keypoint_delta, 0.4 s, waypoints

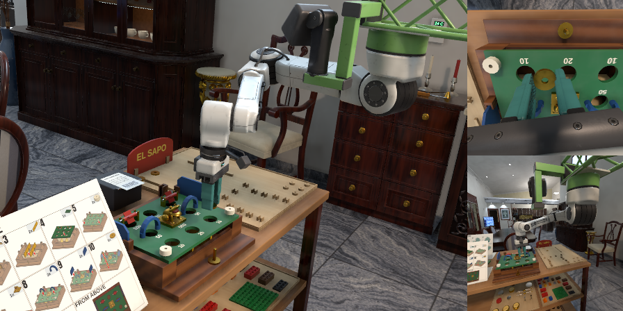R -14 565 1179, 0 100 0, -38 0 -93, 30. Base. Camera 720, 3 35 94, 100 -8 0

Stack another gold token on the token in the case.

R519554442499501484500500516 B500500500
